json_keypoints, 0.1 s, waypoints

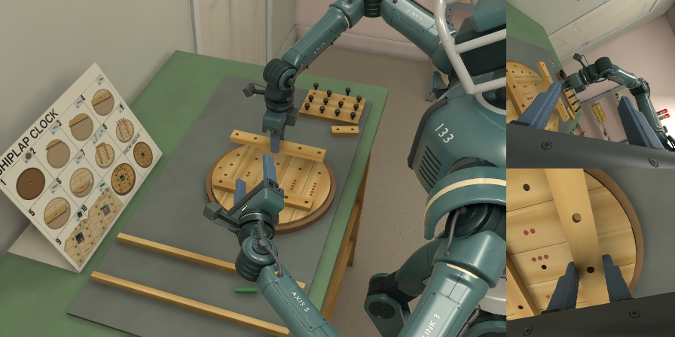R 473 -202 85, 1 -1 -100, -9 -100 1, 30. L 454 110 271, 26 -97 0, -62 -16 77, 73. Base. Camera 244 915 1054, 19 -71 -68, -97 -24 -1
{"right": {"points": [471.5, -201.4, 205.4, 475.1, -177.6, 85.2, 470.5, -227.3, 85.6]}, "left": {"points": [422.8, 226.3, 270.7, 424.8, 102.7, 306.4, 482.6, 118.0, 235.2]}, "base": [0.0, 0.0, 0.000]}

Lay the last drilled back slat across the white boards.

{"right": {"points": [465.3, -184.8, 188.4, 466.2, -174.7, 68.4, 464.5, -194.9, 68.4]}, "left": {"points": [421.4, 225.5, 270.4, 424.1, 102.0, 306.5, 481.5, 117.3, 235.0]}, "base": [0.0, -0.1, 0.000]}
